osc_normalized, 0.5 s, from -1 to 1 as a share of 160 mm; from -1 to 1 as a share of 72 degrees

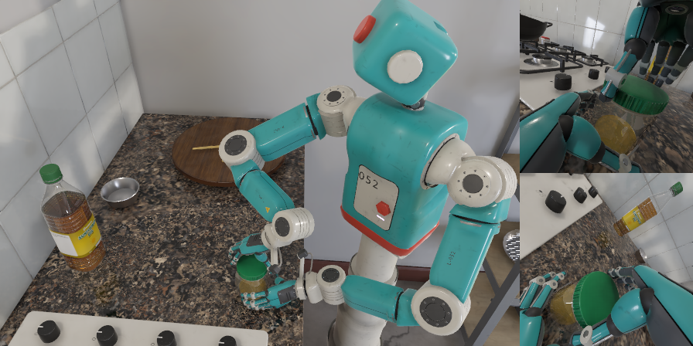R 293 -121 83, 1 -1 -100, 53 -85 2, 63, tips 11 -14 78, 14 72 81, 3 75 80, -9 75 77, -18 70 67. L 287 -108 34, 12 -92 -37, -99 -12 -2, 63, tips 9 16 77, 14 -79 77, 3 -79 78, -8 -79 75, -18 -74 63. Camera 610 297 748, -50 -61 -62, -77 64 -1

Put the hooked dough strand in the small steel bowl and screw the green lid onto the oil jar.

[-0.001, -0.151, 0.220, -0.013, -0.049, -0.028, -1.00, 0.000, 0.000, 0.000, 0.000, 0.000, 0.000, 0.000, -0.007, 0.000, 0.000, 0.000, 0.000, 0.000, 0.000, 0.000, -0.007, 0.217, 0.134, 0.000, 0.000, 0.000, -1.00, 0.000, 0.000, 0.000, 0.000, 0.009, 0.003, 0.000, 0.000, 0.000, -0.007, -0.003, -0.002, 0.002, -0.006, -0.001]
